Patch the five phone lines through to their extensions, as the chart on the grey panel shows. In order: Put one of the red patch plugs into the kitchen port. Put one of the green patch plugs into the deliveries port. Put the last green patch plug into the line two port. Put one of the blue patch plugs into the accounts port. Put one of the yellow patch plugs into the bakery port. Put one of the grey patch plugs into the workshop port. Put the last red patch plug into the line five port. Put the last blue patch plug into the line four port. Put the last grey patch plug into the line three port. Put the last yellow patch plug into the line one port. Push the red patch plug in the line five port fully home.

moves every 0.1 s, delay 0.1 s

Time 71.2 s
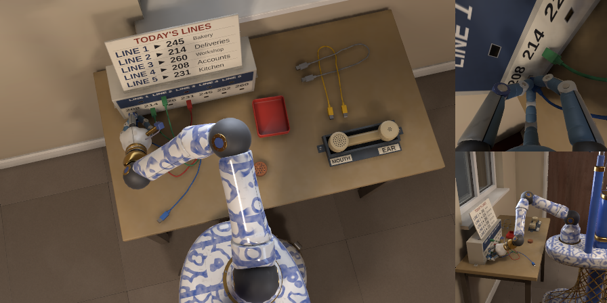C576 R424870371485556582511583445005t500497644i513507645m488507645e495782330

R501500499t500500501i499500500m501500500
R501500498t500499500i501501500m499501500
R501500497501500501500t500499500m499501500
R502500493503499501500t500498499i501501499m499501499
R503500489504498501500t500501500i495498498m505498498
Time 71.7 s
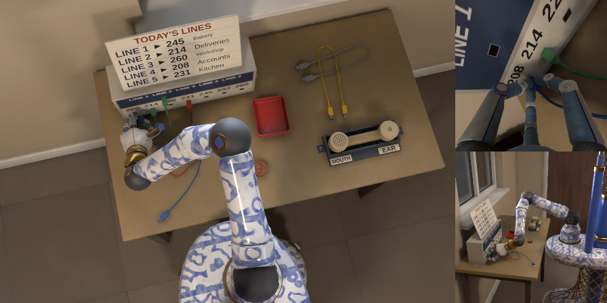C576 R424870369484554583510584447010t500494645i515508646m485508646e495782330

R503500489504498501500t500511494i482491490m517491490
R503500491503499501500t500520487i472485481m527485481
R502500494t500521485i474485479m526485479
Rt500499503i506503504m494503504
R500499500t500495503i503502503m497502503
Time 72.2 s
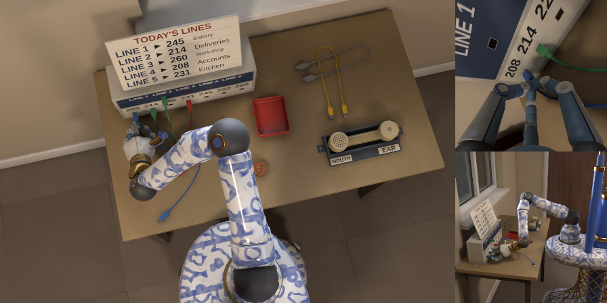C576 R425870365482550585510587451000t500499643i507504643m493505643e494783330

Rt500505497i490495495m509494495
R500500501t500499502i502501502m499500502
Rt500502502i499499502m501499502
Ri504502502m501499502
Rt500504500m504498500
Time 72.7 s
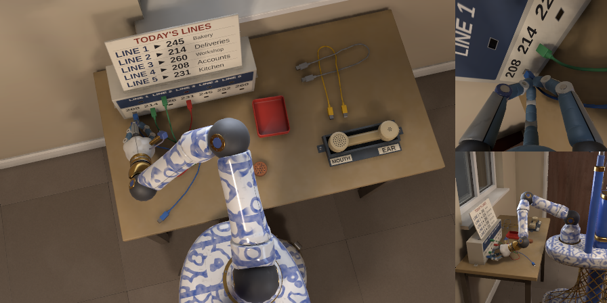C576 R425869366482550585510587451002t500496648i510506647m490506647e494783330

Rt500502499m505497499
R500500501t500499499m506496499
R499500503t500506495i490494495m511493494
R498500506t500516488i479487486m522487483
R498500507t500524485i476486482m526485478
R498499508t500518490i482489488m520487484
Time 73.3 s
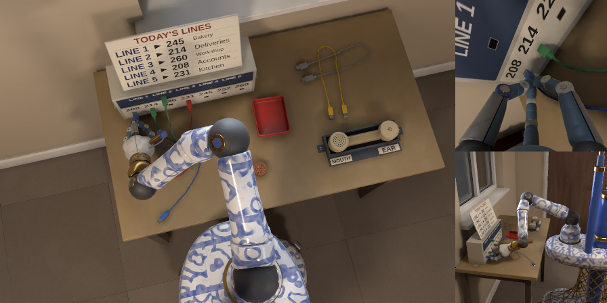C576 R425870366482550584510586451000t500498645i509505645m492506647e494783330

R498499510t500513494i487492492m515490489
R498500511t500507497i493494496m510492494
R498500511501500500500t500504498i495495497m507493495
R498501511
Ri494495497
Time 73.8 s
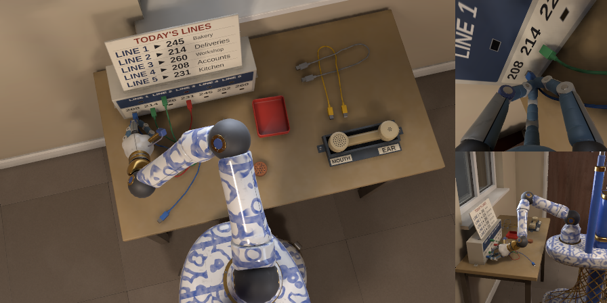C576 R424869368482551584511586451002t500501645i510507646m491509647e495783330

hold
hold
R500501503t500503499m508492496
R500500499t500495501i498498499m502495498
R500500498t500484501i504502500m495499499
R501500498t500479501i508504501m490503500
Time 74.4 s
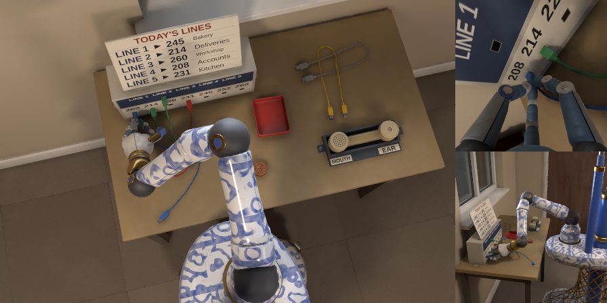C576 R424869368482550585510587451001t500498646i511506646m491507647e494783330

R501499495m491504500
R501498494
R501498496
hold
hold
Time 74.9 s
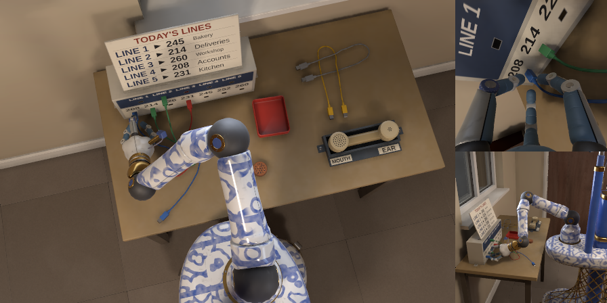C576 R425868366482550585510587451026t500479647i518510647m482511647e494782330

hold
R501496497
R501491495
R502484493
R502476492
R502466492
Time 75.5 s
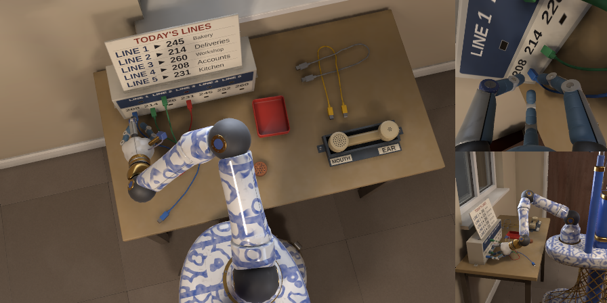C576 R425863363482550585510587451026t500479647i518511647m482511647e496776327

R501459494
R501459496
R500462498
R500471499
R500481500
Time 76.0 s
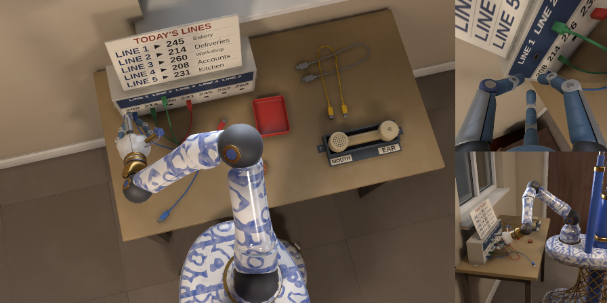C576 R426842361482550585510587451026t500479647i518510647m482511647e502761318

R500490500
hold
hold
hold
B500498500
B500492500
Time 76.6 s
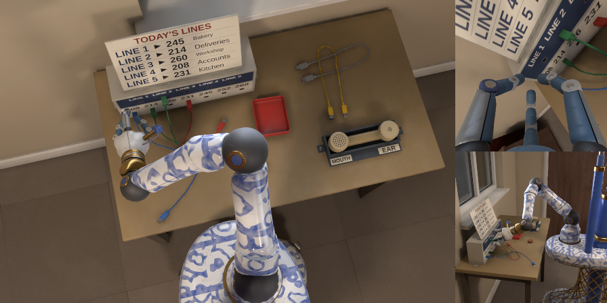C576 R426838361482550585510587451026t500479647i518510647m482511647e503759317

B500483500
B500474500
B499466500
B499459500
B499454500
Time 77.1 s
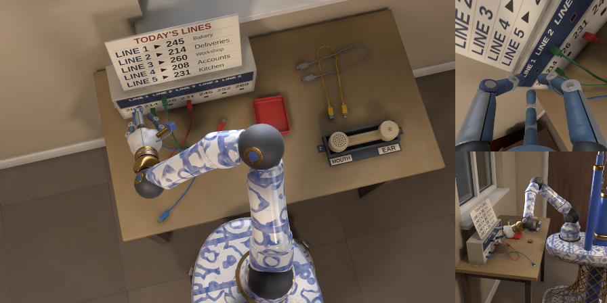C576 R439839363482550585510587451026t500479647i518510647m482511647e518759320

B500449500
B500445500
B499443500
B499443500
B499443500
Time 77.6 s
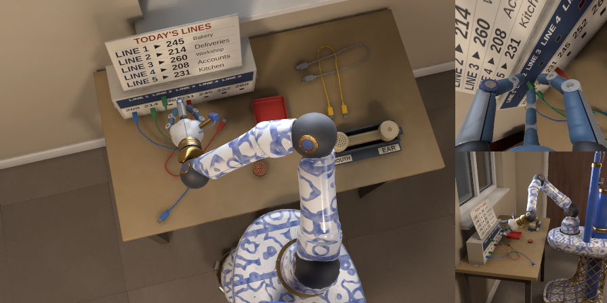C576 R468838369482550585510587451026t500479647i518510647m482511647e548759326

B500445500
B500448500
B499454501
B499459501
B500466500
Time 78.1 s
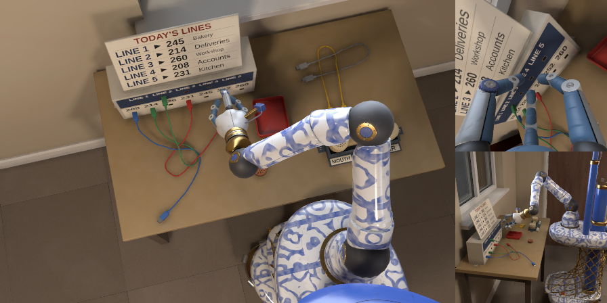C576 R496838375481550585510587451026t500479647i518510647m482511647e575759332

B500474500
B500483500
B500491500
hold
hold
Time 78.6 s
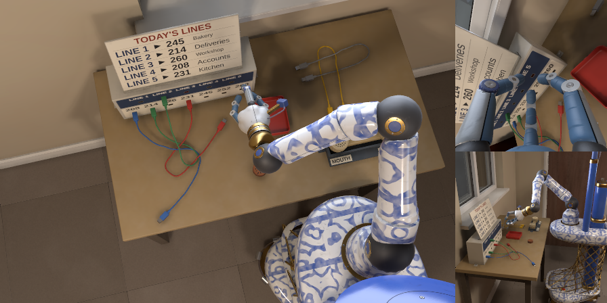C576 R506838377481550585510587451026t500479647i518510647m482511647e583759334

hold
hold
hold
R501498497499498500500
R504497493498496499500
